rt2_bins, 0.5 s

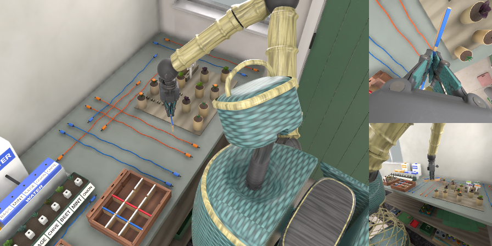R 594 -298 966, 0 -1 -100, -68 -73 1, 4. Base. Camera -104 493 2060, 41 -53 -75, -78 -62 1

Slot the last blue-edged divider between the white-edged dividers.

0 93 218 128 128 127 193 255 128 128 128
